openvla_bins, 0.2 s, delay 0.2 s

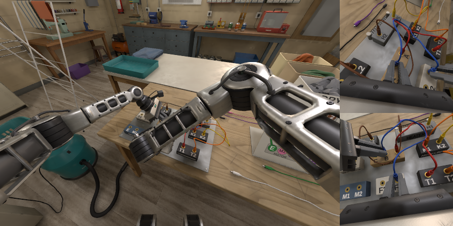R -19 112 508, 25 8 96, 93 26 -26, 11. L -12 39 585, 68 58 45, -13 70 -70, 11. Base. Head 0 45. Camera 1295, 0 -71 -70

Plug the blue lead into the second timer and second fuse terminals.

128 129 129 129 128 128 1 128 128 128 128 128 128 0 128 128 128 128 128
